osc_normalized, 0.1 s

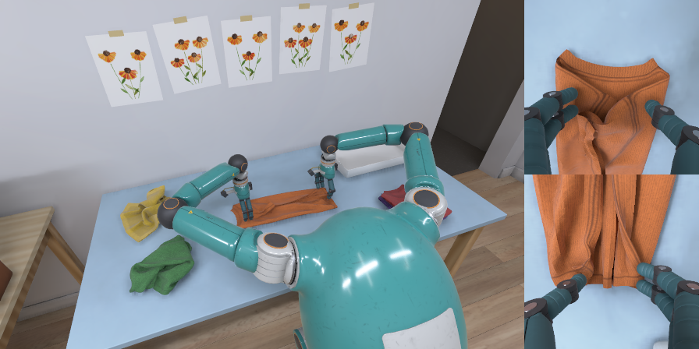R 488 -135 39, 1 0 -100, 100 1 1, 60, tips 0 -39 146, 12 38 147, -12 38 147. L 504 225 35, 1 -1 -100, 100 1 1, 81, tips 0 49 146, 12 -48 147, -12 -49 147. Base. Camera -324 360 843, 77 -21 -60, -30 -95 -6

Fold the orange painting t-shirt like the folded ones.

[-0.003, -0.006, -0.019, 0.000, 0.000, 0.000, 0.04, 0.000, 0.000, 0.000, 0.000, 0.000, 0.000, 0.000, 0.000, 0.000, 0.004, 0.001, -0.019, -0.001, 0.001, -0.007, -0.29, 0.000, 0.000, 0.000, 0.000, 0.000, 0.000, 0.000, 0.000, 0.000, 0.000, 0.000, 0.000]
